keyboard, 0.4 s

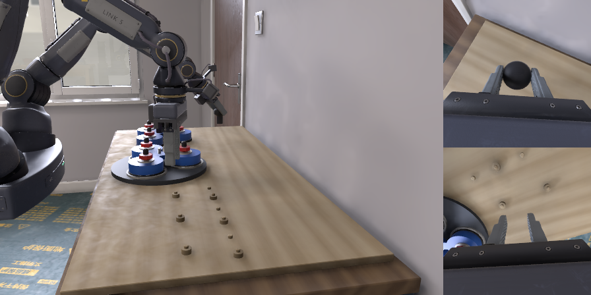R -105 231 756, 0 100 0, -9 0 -100, 35. L -6 246 1417, 56 76 33, 52 0 -86, 46. Base. Camera 358, 0 27 96, 100 0 0

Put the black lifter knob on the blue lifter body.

L> a37 r15 s90 q2 x10
